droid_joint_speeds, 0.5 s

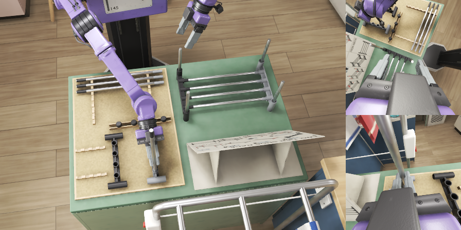R joints 109 -13 21 50 -91 -30 103, 793 -36 111, 86 -2 -51, -2 -100 0, 11. L joints 130 67 81 119 -30 -91 -4, 426 163 304, 21 -46 -86, -98 -12 -17, 74. Torso joints 675. Base. Camera 1274 -91 1357, -46 12 -88, 23 97 1

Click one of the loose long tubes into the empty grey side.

[0.01, 0.01, 0.01, 0.01, 0.02, 0.00, -0.02, 0.75, 0.00, 0.00, 0.00, 0.01, 0.00, 0.00, 0.00, 0.21, 0.001, 0.000, 0.000, 0.000]
